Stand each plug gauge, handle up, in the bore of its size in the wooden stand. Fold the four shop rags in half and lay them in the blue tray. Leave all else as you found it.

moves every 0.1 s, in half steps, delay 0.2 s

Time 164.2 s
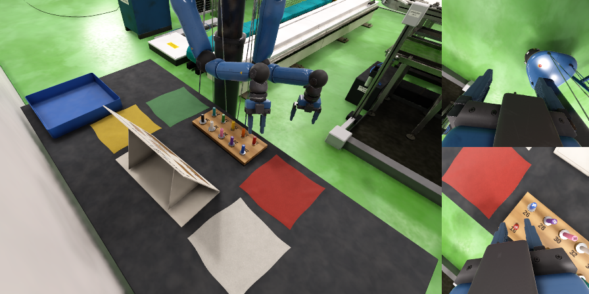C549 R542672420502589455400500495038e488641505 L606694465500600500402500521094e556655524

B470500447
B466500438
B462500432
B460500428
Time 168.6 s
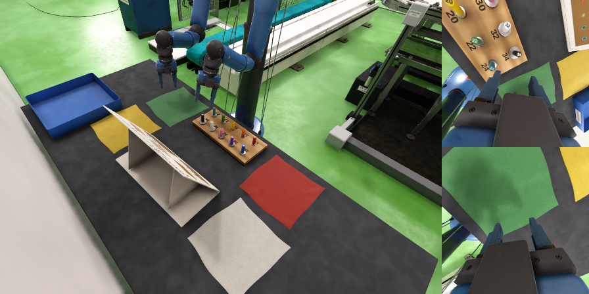C549 R437682512498599487407494465059e471646590 L484672469479595479404476483062e545654532

R497508501508480501500 L459528519515472495497
R501510498506482500500 L464532519515472493497
R501510496506482500500 L466536518515474493500
R501516498506484500500 L471542517513476492500
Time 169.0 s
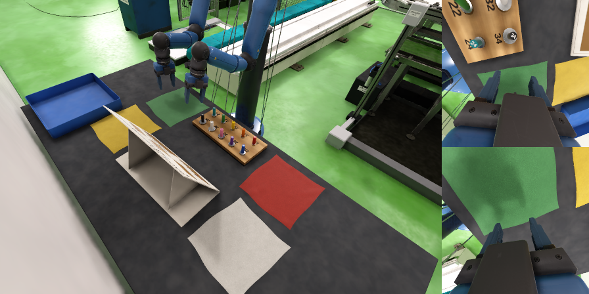C549 R436684514499600493413496450059e469645588 L473676474486598485411481460062e538653529

R503522499506486500500 L473544516514478490500
R503530499504488499500 L480546514513482492500
R501532498503492499500 L488544510511488493500
R501526498502494501500 L493534508506492494500
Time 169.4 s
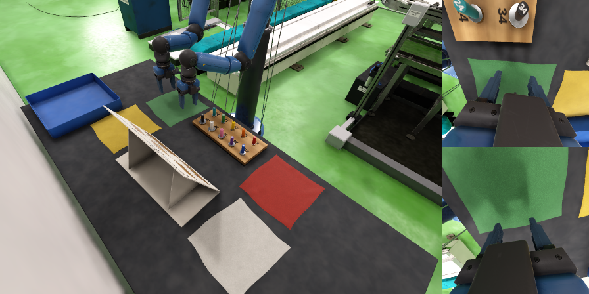C549 R436688513500600498420499439059e469643586 L466686478495600494419493442059e531651526

R501516498 L496520505503496497500
R500508500 L499510502
hold
hold
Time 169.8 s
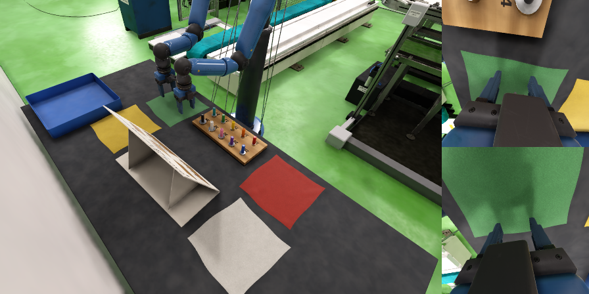C549 R436694512500600500424500436059e469643585 L464694479500600500423500436059e529650524

hold
R500504500 L500504500
R500512500 L500514500
R502512501 L500520500
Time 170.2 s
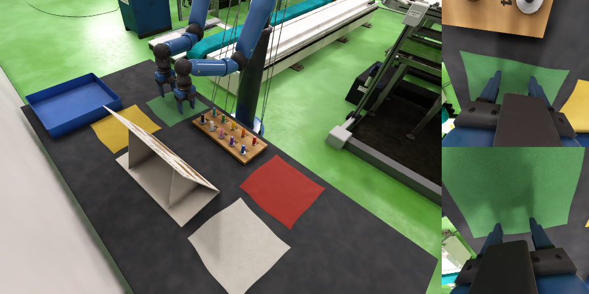C549 R436694513500600500423500436059e469643585 L464694479500600500423500436059e529650524

R502510501 L500520500
R500508500 L502518501
R500506500 L500514500
L500510500
